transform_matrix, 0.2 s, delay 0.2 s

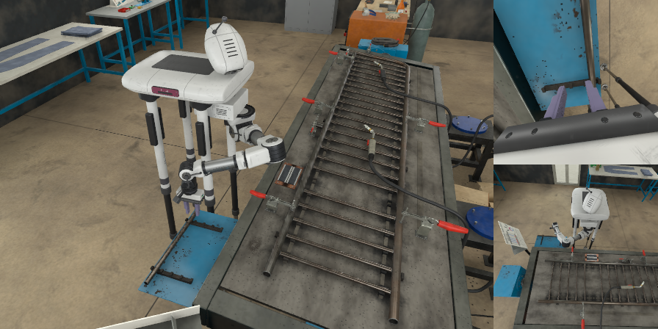R 167 -424 127, 1 0 -100, -100 -5 -1, 36. Base. Camera 822 -1481 1248, -29 76 -58, 94 35 -1
matrix: 0.053 -0.999 0.006 0.167 -0.999 -0.053 0.001 -0.424 -0.001 -0.006 -1.000 0.127; gripper: 0.036
base: 0.000 0.000 0.000

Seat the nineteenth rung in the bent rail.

matrix: 0.004 -1.000 0.004 0.123 -1.000 -0.004 -0.003 -0.432 0.003 -0.004 -1.000 0.118
